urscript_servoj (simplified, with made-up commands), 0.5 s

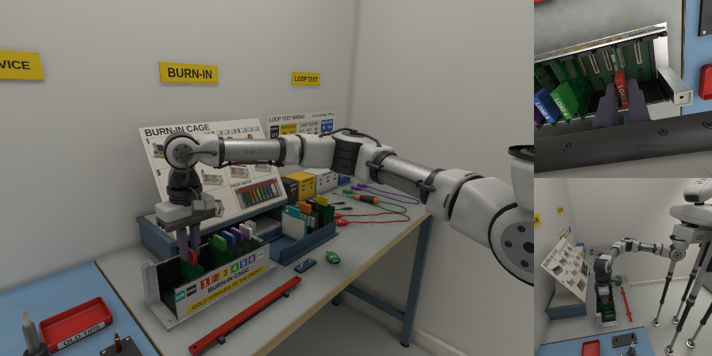R joints 22 96 -87 86 -84 93 -115, 773 206 976, 0 0 -100, 2 100 0, 15. Torso joints 656. Base. Camera 271 482 1311, 67 -68 -29, -71 -70 1
servoj([0.3873, 1.6724, -1.5183, 1.5025, -1.4741, 1.6287, -2.0021])
rq_move(220)
set_torso([0.656])
set_base([0.000, 0.000, 0.0000])

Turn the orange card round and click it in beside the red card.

servoj([0.3888, 1.7178, -1.4790, 1.4854, -1.4320, 1.6738, -2.0131])
set_base([0.000, 0.000, 0.0001])
